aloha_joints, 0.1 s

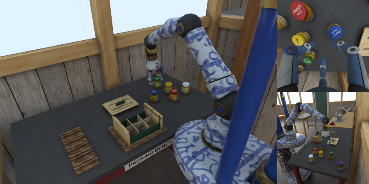R joints 2 39 -3 81 -5 62 -57, 588 -62 113, -4 -10 -99, 57 81 -10, 54, tips 0 -35 147, 30 17 146, -30 17 147. Torso joints 544. Base. Camera -234 567 660, 73 -45 -52, -54 -84 -5
[0.038, 0.681, -0.047, 1.411, -0.084, 1.080, -0.991, 0.38, 0.000, -0.035, 0.147, 0.030, 0.017, 0.146, -0.030, 0.017, 0.147, 0.544, 0.000, 0.000, 0.000]

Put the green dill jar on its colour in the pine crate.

[0.066, 0.800, -0.090, 1.219, -0.070, 1.129, -0.906, 0.38, 0.000, -0.035, 0.147, 0.030, 0.017, 0.146, -0.030, 0.017, 0.146, 0.544, 0.000, 0.000, 0.000]
